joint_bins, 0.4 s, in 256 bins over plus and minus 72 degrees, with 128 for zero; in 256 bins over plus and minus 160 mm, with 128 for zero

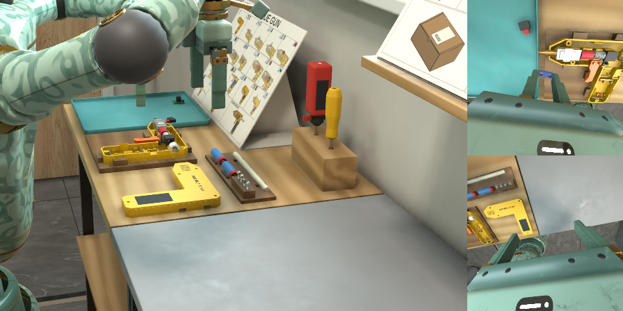R joints 146 57 -100 115 -106 128 -167, 441 -262 261, 0 1 -100, 0 -100 -1, 110. L joints 108 64 -87 127 -125 115 14, 438 269 89, -1 1 -100, -20 -98 -1, 28. Torso joints 179. Base. Camera 95 -1418 616, 30 88 -36, 95 -32 2

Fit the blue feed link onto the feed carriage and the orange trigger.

128 128 128 128 128 128 128 255 123 97 133 122 124 131 167 60 128 128 128 128
